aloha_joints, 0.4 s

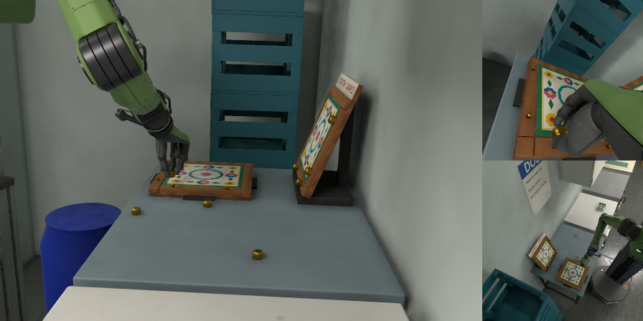R joints -44 40 118 -37 48, 276 -318 906, 6 2 -100, 98 -18 6, 13, tips 15 31 124, 24 58 125, 6 60 125, -10 43 55. Torso joints 883. Base. Camera -822 -852 1283, 92 29 -27, 31 -95 3
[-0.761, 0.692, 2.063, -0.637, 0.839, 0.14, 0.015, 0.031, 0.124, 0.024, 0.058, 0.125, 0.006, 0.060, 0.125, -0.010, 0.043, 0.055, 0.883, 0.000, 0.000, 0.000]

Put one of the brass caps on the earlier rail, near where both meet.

[-0.597, 0.415, 2.117, -0.918, 0.592, 0.00, 0.015, 0.042, 0.121, 0.023, 0.053, 0.124, 0.006, 0.054, 0.123, -0.010, 0.043, 0.055, 0.883, 0.000, 0.000, 0.000]
